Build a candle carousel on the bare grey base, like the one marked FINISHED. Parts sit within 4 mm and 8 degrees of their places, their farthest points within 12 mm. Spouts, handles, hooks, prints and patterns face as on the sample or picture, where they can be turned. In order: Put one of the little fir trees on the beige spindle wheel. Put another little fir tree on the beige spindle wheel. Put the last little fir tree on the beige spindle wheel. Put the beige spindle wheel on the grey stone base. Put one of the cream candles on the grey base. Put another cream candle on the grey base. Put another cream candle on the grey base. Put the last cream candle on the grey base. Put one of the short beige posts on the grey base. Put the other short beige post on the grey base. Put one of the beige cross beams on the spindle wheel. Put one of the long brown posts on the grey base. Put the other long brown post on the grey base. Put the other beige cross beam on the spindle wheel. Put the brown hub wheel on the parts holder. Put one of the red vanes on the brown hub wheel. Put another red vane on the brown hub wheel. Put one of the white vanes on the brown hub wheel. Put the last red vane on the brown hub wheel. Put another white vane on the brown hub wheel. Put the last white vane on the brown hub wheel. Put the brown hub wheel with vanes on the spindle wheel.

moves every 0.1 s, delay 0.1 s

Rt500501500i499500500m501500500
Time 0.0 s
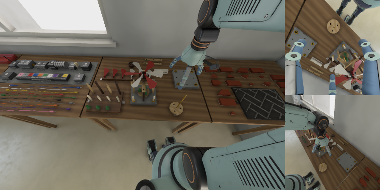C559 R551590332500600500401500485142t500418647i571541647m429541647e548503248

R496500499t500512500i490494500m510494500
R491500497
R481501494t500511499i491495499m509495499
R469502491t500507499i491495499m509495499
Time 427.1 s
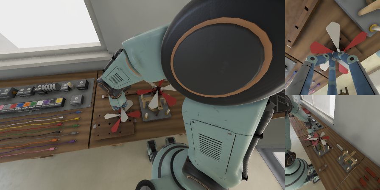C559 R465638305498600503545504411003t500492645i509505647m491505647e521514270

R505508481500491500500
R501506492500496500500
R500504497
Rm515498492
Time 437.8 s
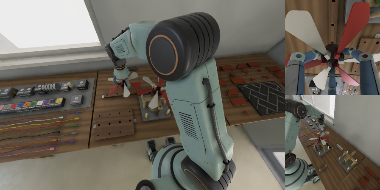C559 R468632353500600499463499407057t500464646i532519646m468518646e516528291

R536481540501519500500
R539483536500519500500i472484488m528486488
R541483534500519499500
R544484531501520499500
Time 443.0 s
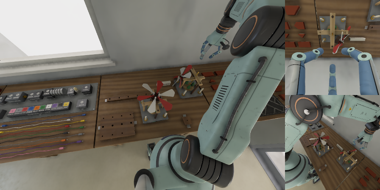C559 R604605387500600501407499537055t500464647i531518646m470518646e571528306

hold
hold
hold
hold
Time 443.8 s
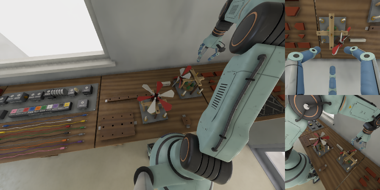C559 R602608387503600499407503537077t500453647i540523647m460523647e570528306

R470525505495499485500
R469528506494499481500
R469530506492499479500
R470532506491499477500
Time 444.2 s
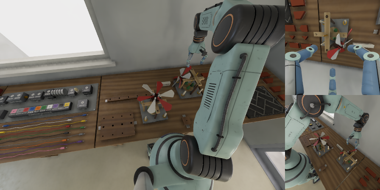C559 R588621389531595490411532533089t500447647i546526647m455526647e557532313

R475534508492499476500
R480536509492499475500
R488539510491499475500
R494541511491499476500
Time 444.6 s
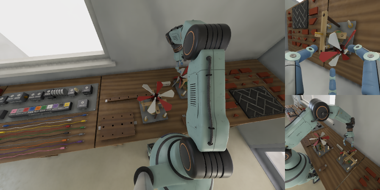C559 R580634392559578481426562527090t500447647i546526647m455526647e548544323

R496542511492499478500
R496541510493499481500
R496535507494499485500
R497526504496500490500
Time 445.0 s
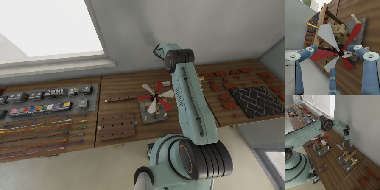C559 R579651396580554473449584517090t500447647i546526647m455526647e539572335

R499521503498500493500
R500518503498499495500
R500514502498499496500
R501510500
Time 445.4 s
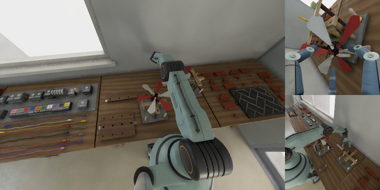C559 R579660397585545471457589513090t500447647i546526647m455526647e536590338

R501506500500500499500
hold
hold
hold
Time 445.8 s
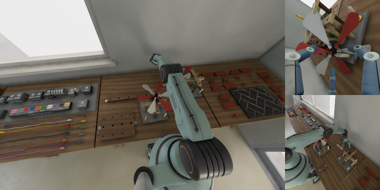C559 R579662397586543471459590513090t500447647i546526647m455526647e536594338

R503501498
R507504496500499501500
R510506494
R512507493
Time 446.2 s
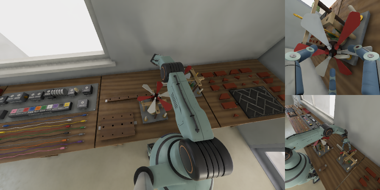C559 R581663395585544472458590513090t500447647i546526647m455526647e537591338

R513506495500500501500
R513506496
R513507496
R512507496
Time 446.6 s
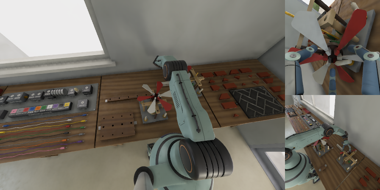C559 R586666393585545472457590512090t500447647i546526647m455526647e540589338

R511505496
R509503498
R505502499
hold
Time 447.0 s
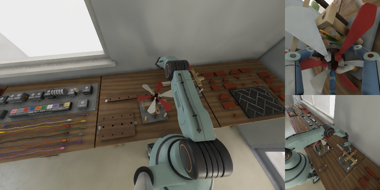C559 R591668392585545472457589513090t500447647i546526647m455526647e542589338

hold
hold
R499500500t500512500i490494500m510494500
hold
Rt500512500i490494500m510494500
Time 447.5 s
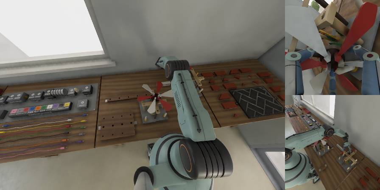C559 R591668392585545472457589513080t500453647i542524647m458524647e542589338

R500500499t500511500i490494500m510494500
Rt500503499i496498499m504498499
Rt500507498i492495498m508495498
Rt500512497i487493496m514492496
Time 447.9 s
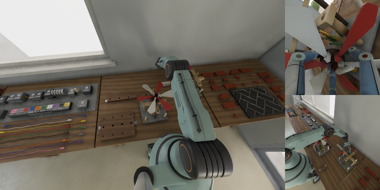C559 R591668392585545472457590512061t500461647i533519646m467519646e542589338

Rt500514496i485491495m516490495
hold
hold
hold
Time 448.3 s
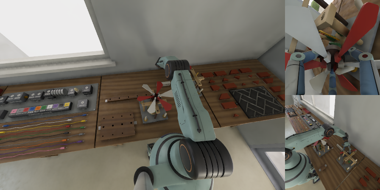C559 R591668392585545472457590512059t500463646i532519646m468519646e542589338

hold
hold
hold
hold
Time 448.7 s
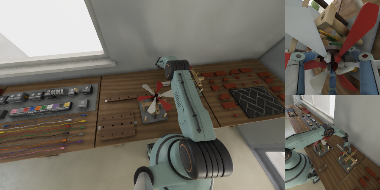C559 R591668392585545472457589512059t500463646i532519646m468519646e542589338

R499498501
R499496501
R499494501
R500493501
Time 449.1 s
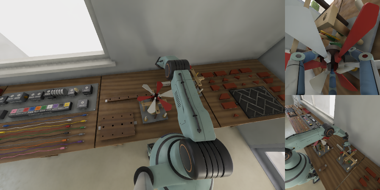C559 R590667392585545472457589513059t500463646i532519646m468519646e542588338

R500493501
R499492501
R498490502
R499488502
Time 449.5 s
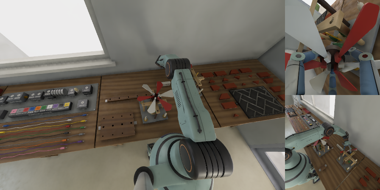C559 R590663393585545472457589512059t500463646i532519646m468519646e542586338

R499487502
R499487502
R498486503
R498484503
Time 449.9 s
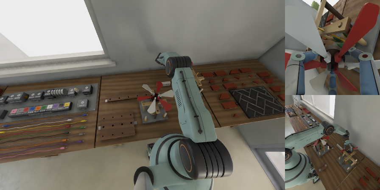C559 R589657394585545472457589512059t500463646i532519646m468519646e542582337

R495483504
R492483505t500512497i486491496m514489495
R490482506
R490480506
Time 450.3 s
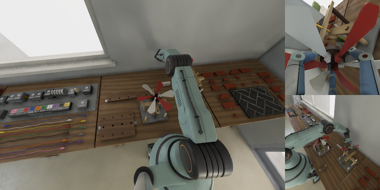C559 R586650396585545472457589513059t500463646i532519646m467519646e540579337

R491481506
R491482505
R492486504
R494490503
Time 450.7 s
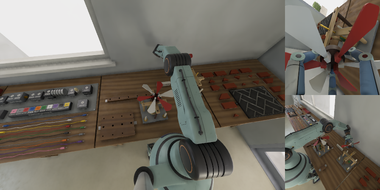C559 R583643398585545472457589513059t500463646i532519646m467519646e539578336

R497495502
hold
hold
R496498500
R491497501
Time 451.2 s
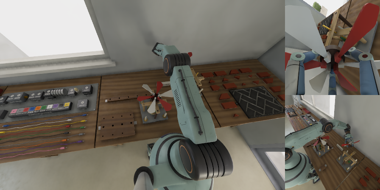C559 R582641399585545472457590513059t500463646i532519646m467519646e538578336

R485499500501500501500
R480505500501500503500
R473510499502500507500
R467514499503500510500
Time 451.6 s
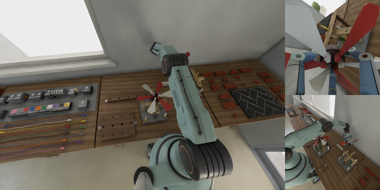C559 R576641399584546472456589513059t500463646i532519646m467519646e535579336

R464515498504500512500
R463516498505500514500
R464515498506500516500
R464515498506500517500
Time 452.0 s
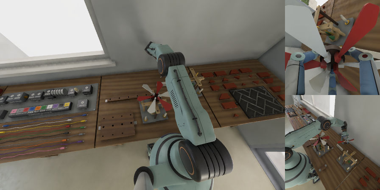C559 R558649398573564477439577519059t500463646i532519646m467519646e530574334

R464514497506500519500
R464514498506500520500
R464514498507500520500
R464515498507500520500i487490496m515490495
